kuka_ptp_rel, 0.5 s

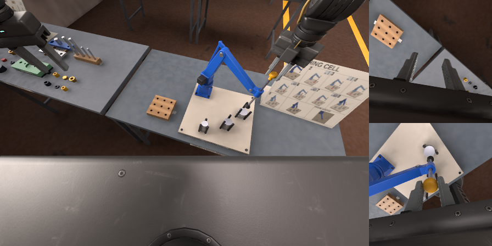R joints 131 43 -123 116 -75 24 23, 469 -329 328, 0 -1 -100, -71 -70 0, 27. L joints 151 49 -133 118 -80 35 -24, 419 388 402, 0 0 -100, -15 99 0, 48. Torso joints 809. Base. Head 0 64. Camera 111 -1 657, 43 0 -90, 0 -100 0

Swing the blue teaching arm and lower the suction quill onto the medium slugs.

R: PTP_REL {A1 -0.17, A2 -4.05, A3 5.58, A4 11.54, A5 3.77, A6 -0.18, A7 31.87}
R: GRIP(0.0)
